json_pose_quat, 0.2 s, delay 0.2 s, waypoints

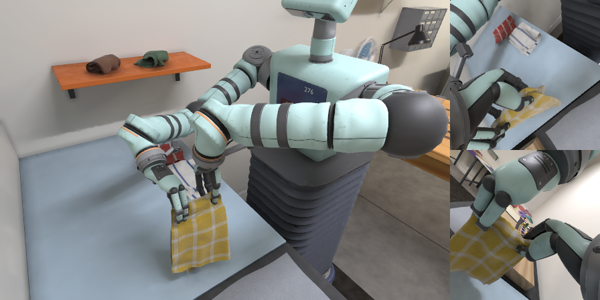R 569 125 995, -1 39 -92, 0 92 39, 1, tips 14 35 103, 17 49 105, 3 48 104. L 488 124 998, 0 39 -92, 0 92 39, 0, tips 14 -35 102, 18 -49 104, 4 -48 104. Base. Camera 731 502 1414, -49 -69 -53, -82 57 3
{"right": {"position": [0.569, 0.125, 0.995], "rotation": [0.004, 0.003, -0.980, -0.201], "gripper": 0.001, "thumb": [0.014, 0.035, 0.103], "index": [0.017, 0.049, 0.105], "middle": [0.003, 0.048, 0.104]}, "left": {"position": [0.488, 0.124, 0.998], "rotation": [0.002, 0.001, -0.980, -0.197], "gripper": 0.000, "thumb": [0.014, -0.035, 0.102], "index": [0.018, -0.049, 0.104], "middle": [0.004, -0.048, 0.104]}, "base": [0.000, 0.000, 0.000]}

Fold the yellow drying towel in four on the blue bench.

{"right": {"position": [0.569, 0.129, 0.995], "rotation": [0.003, 0.002, -0.979, -0.206], "gripper": 0.000, "thumb": [0.015, 0.048, 0.097], "index": [0.017, 0.038, 0.100], "middle": [0.003, 0.045, 0.102]}, "left": {"position": [0.488, 0.128, 0.999], "rotation": [0.002, 0.001, -0.979, -0.203], "thumb": [0.015, -0.048, 0.097], "index": [0.017, -0.040, 0.101], "middle": [0.004, -0.044, 0.102]}, "base": [0.001, 0.000, 0.000]}
